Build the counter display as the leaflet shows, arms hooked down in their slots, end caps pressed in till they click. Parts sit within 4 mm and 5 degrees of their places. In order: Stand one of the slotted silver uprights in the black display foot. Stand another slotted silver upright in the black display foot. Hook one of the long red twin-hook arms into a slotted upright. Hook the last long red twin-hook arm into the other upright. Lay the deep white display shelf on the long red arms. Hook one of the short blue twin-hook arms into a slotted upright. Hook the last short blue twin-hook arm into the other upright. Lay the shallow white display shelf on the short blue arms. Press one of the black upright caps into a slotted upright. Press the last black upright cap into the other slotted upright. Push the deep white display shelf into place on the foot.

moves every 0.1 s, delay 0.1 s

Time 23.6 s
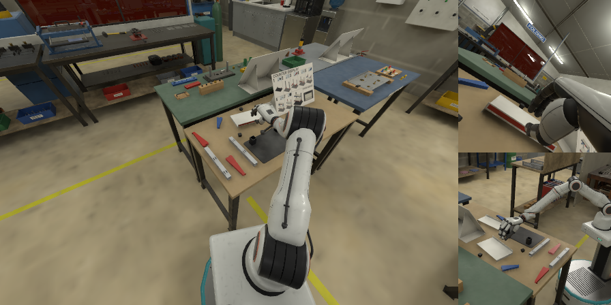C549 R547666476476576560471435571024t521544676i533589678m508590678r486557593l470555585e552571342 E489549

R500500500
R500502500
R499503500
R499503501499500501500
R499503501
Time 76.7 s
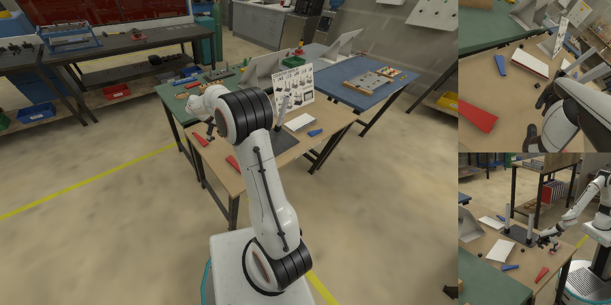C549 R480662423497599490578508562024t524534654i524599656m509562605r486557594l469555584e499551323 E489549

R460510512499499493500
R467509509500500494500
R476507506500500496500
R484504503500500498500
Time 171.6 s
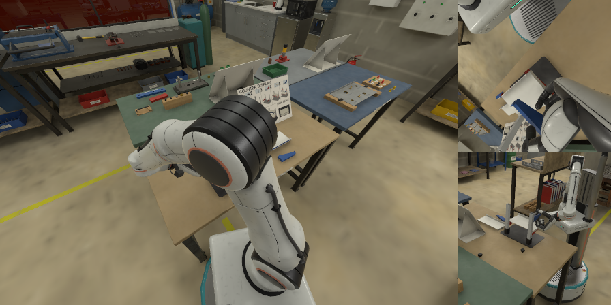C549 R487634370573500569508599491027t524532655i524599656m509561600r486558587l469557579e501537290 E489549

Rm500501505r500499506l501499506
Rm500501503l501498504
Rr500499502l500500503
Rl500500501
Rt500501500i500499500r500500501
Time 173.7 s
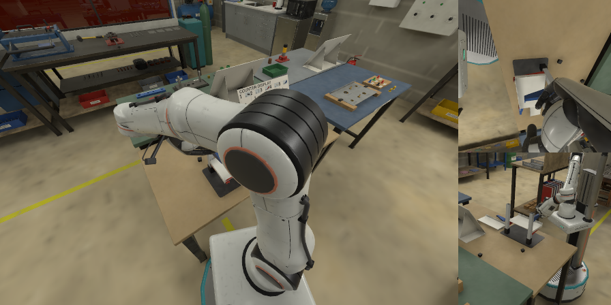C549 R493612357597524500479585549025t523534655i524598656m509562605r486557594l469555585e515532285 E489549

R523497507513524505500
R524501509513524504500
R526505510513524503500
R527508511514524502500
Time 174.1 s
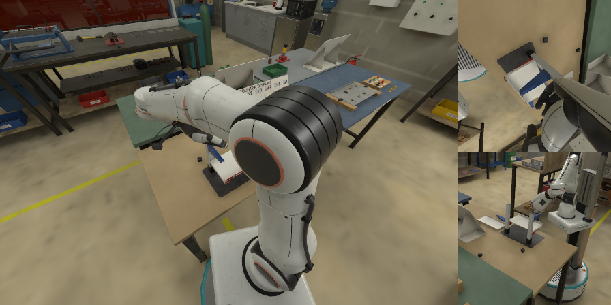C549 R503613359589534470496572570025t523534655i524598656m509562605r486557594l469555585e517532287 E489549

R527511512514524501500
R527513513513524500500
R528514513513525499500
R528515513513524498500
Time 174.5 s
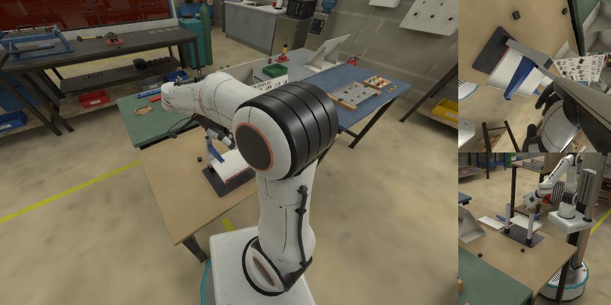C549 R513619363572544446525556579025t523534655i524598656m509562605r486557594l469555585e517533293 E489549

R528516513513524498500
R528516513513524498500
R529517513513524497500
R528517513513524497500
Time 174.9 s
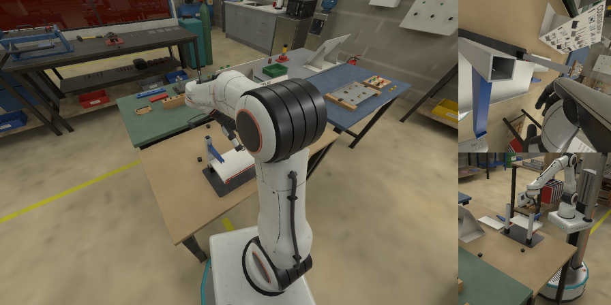C549 R524627368550554432556540573025t523534655i524598656m509562605r486557594l469555585e518535301 E489549

R528517512513524497500
R529517512513524496500
R529517512513524496500
R527517511512524496500
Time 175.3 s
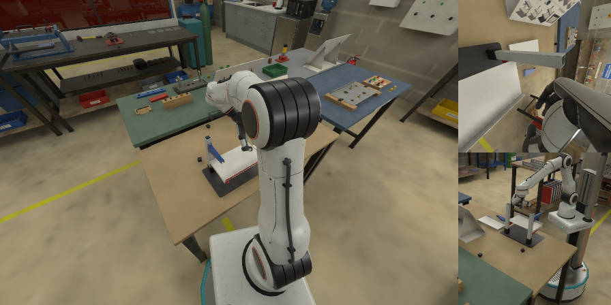C549 R535635373525566429582525552025t523534655i524598656m509562605r486557594l469555585e521538309 E489549

R527517511512525495500
R527517512512524494500
R527517512512524494500
R526517511511525495500
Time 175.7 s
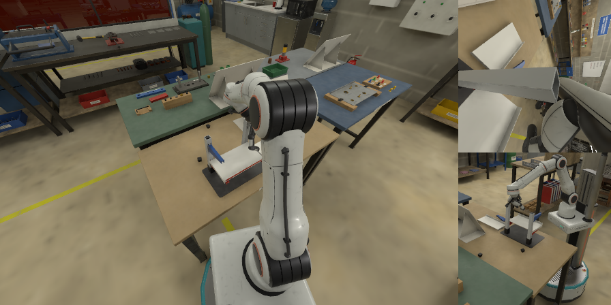C549 R545643379504577436597511520025t523534655i524598656m509562605r486557594l469555585e525542317 E489549

R526517511511525495500
R526518512511525494500
R525517512510525493500
R524518512510526493500
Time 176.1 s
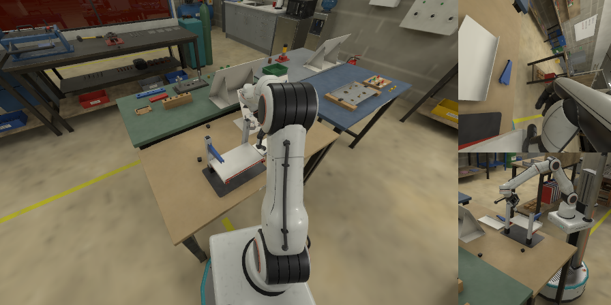C549 R555652385489586451598502482025t523534655i524598656m509562605r486557594l469555585e531548326 E489549

R524518512510526493500
R524518512509525494500
R524518512509525494500
R523518512508526493500
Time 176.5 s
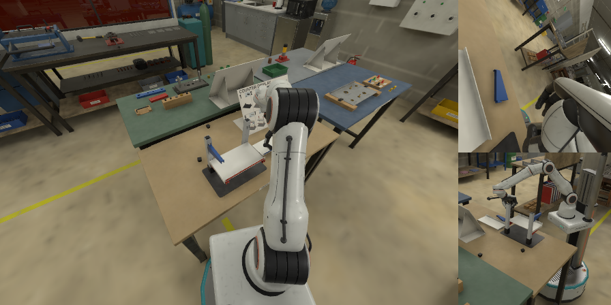C549 R565661392482594470583498445025t523534655i524598656m509562605r486557594l469555585e538555333 E489549

R522517512508526493500
R522517513508526493500
R520515511507523494500
R517513509506520495500
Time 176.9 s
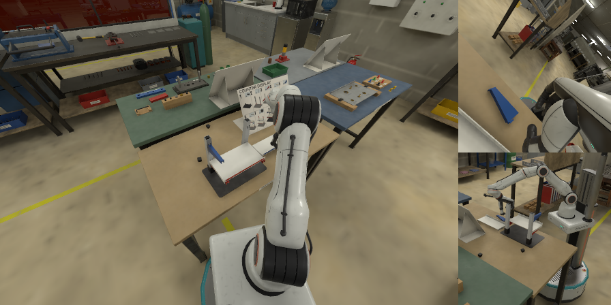C549 R575669399484598486556498417025t523534655i524598656m509562605r486557594l469555585e545563339 E489549

R513509506505515497500
R508506504503510498500
hold
R500500500
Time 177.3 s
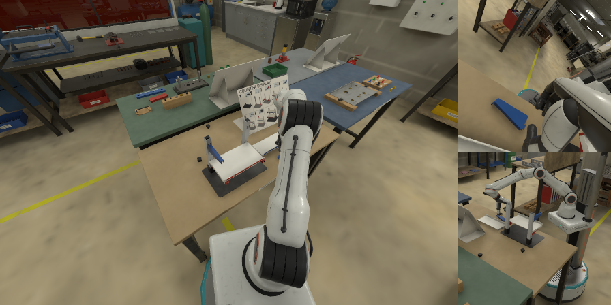C549 R579672401486599493541500409025t523534655i524598656m509562605r486557594l469555585e548567342 E489549

R500499499501500500500
R500499499
hold
R502501500
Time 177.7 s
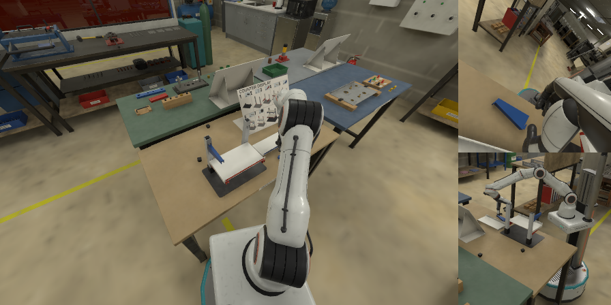C549 R579672401486599494541500409025t523534655i524598656m509562605r486557594l469555585e548567341 E489549

R504504501
R507509502
R510513503
R513516504
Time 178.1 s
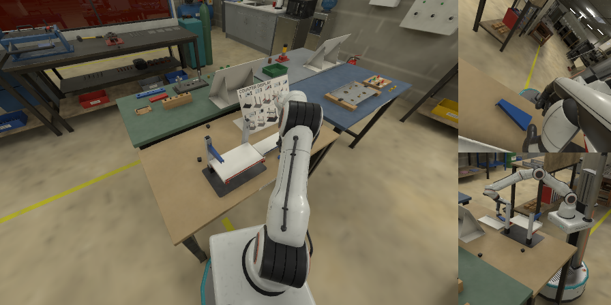C549 R582676403486599494541500409025t523534655i524598656m509562605r486557594l469555585e550570343 E489549

R513516504
R510512503
R506507502
R503503500
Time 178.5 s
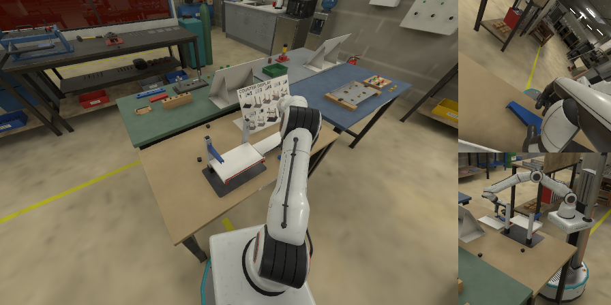C549 R586682404485599493541500409025t523534655i524598656m509562605r486557594l469555585e552575346 E489549

R501501499
R500499499
hold
hold
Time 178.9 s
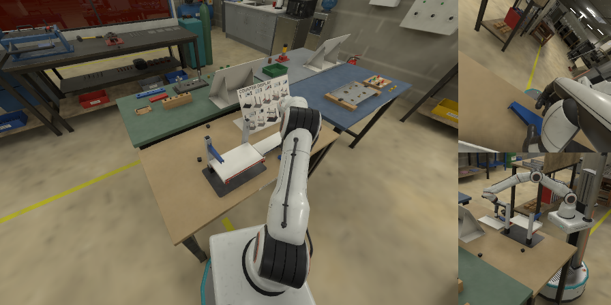C549 R587682404486599494541500409025t523534655i524598656m509562605r486557594l469555585e552575346 E489549

hold
hold
R499499499
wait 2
R499500499
R499501499500500499500
R499503499
R500503499
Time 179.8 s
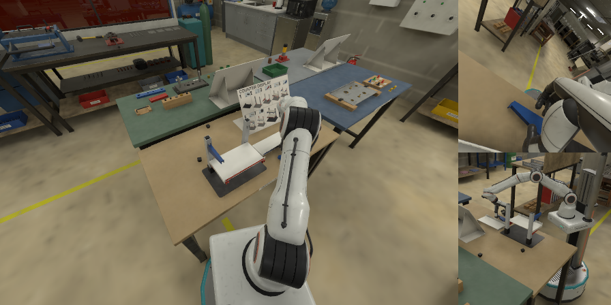C549 R586683404486599494541500409025t523534655i524598656m509562605r486557594l469555585e552576346 E489549

R500503499
R500503499
R500503499
R500503499
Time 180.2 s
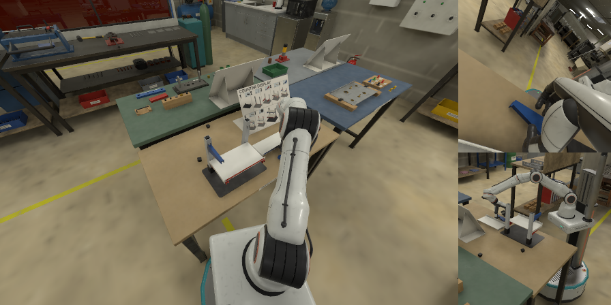C549 R586685404486599494541500409025t523534655i524598656m509562605r486557594l469555585e552576346 E489549

R499503499
R499503499
R499503499500499500500
R500503499
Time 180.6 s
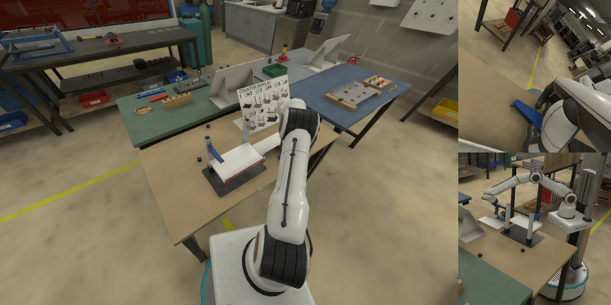C549 R586686404486599494541500409025t523534655i524598656m509562605r486557594l469555585e552577347 E489549

R500503499
R500503499
R500499499
Ri500501501
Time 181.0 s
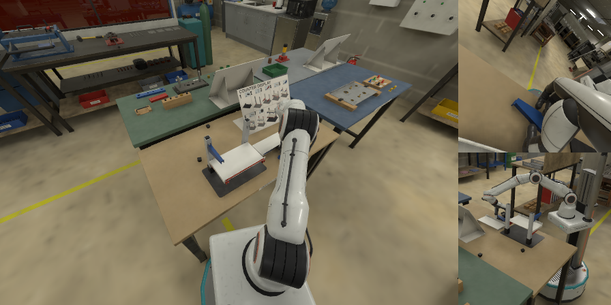C549 R586687404487599493542500409025t523534655i524599656m509562605r486557594l469555585e552578347 E489549

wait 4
Rt501502500i500499500
Rt501506500i501493500
Ri501490500
Ri500495500
Ri500496500
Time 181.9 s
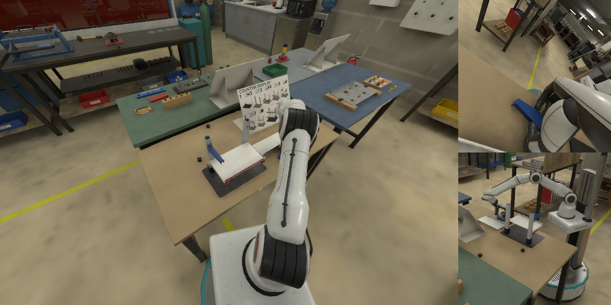C549 R586687404486599494542500409015t524540655i524591656m509562605r486557594l469555585e552578347 E489549

Rt499498500i500499500
Rt500504498i501493497m500500497r500500497l501501498
Rt501510496i502488495m500500495r500500496l501501496
Rt501513495i502486494r500500496
Rt501510496i502491496m500500495r500500496l501501496
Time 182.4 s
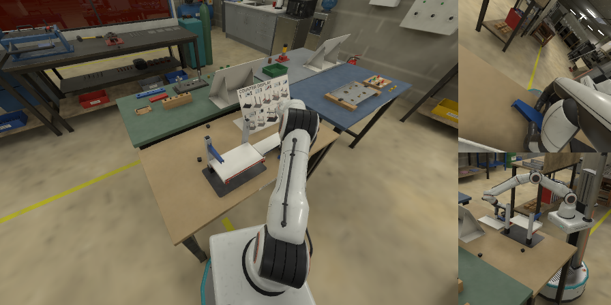C549 R586687404486599494542500409014t524540654i525588655m509562601r486557590l470556581e552578347 E489549

Rt501509498i501493498m500500496r500500496l501501497
Rt501506498i501495499m500500496r500501496l501501497
Rm500500496r500501496l500501497
Rt501505499i501495499m500500496r499501496l500501497
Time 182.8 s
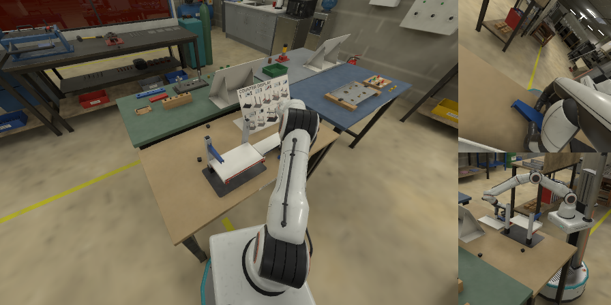C549 R586687404486599494542500409014t524540654i525588656m509562596r486558585l470557577e552578347 E489549

Rt501504499m500500496r499501496l500501497
Ri500496499m500501496l500501497
Rt501507498i501494498r500502498l500501498
Ri501494497m500501498r500502498
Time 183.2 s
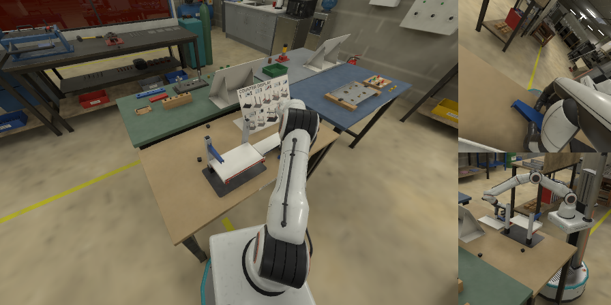C549 R586687404486599494542500409014t524540655i525588657m509563590r486559581l469559573e552578347 E489549

Rt501508497i501492497m500501499l500500499
Rr499502499
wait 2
R499498499
R499495499
R499490499500499500500
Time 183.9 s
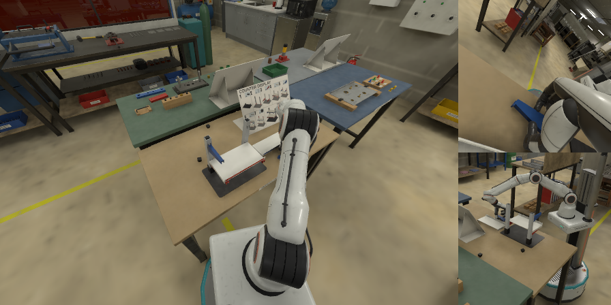C549 R586687404486599494542500409014t524540654i525588657m509564589r485561579l469559572e552577347 E489549

R499485498500497501500
R497479496499492502500
R495475494498487503500t501510497i502491496
R493473492497481504500t501511497i502490496
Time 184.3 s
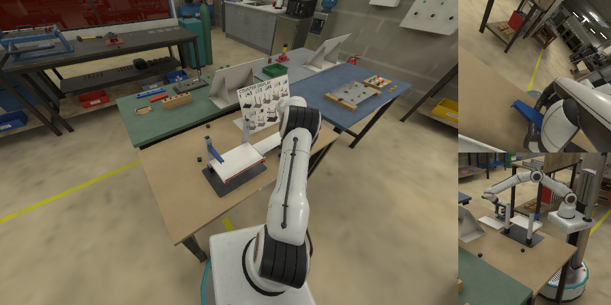C549 R585680403485598492549500413014t524540654i525588657m509564589r485561579l469559572e550571344 E489549

R491472489496476505500t501513496i502488495
R490473488496473506500t501514495i502487494
R490473487495471507500t501515494i502486494
R490473488494472506500
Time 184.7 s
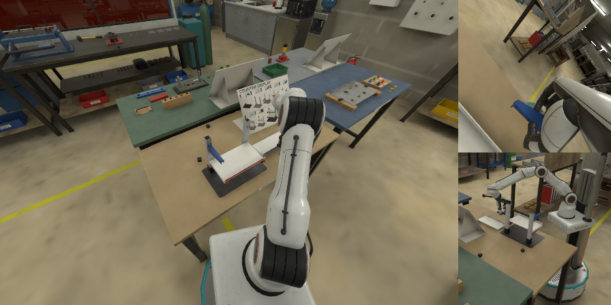C549 R581669398481596480578502437014t524540655i525587656m509564589r485561579l469559572e545559336 E489549

R489473489493472505500
R488473489493472505500t502514495
R488474489492472505500
R488474489492472505500
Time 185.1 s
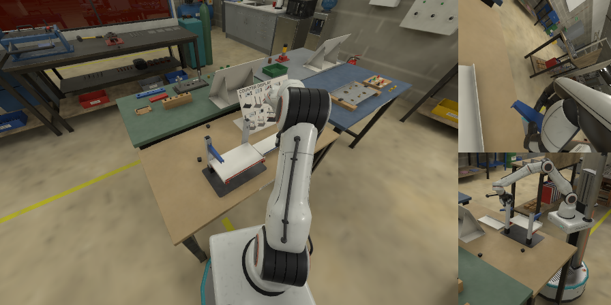C549 R577657393485592463597506475014t524540655i525587657m509564589r485561579l469559572e540549327 E489549

R487475490492471505500i502488495
R487476490491472504500
R487477491491473504500
R487479491490473503500
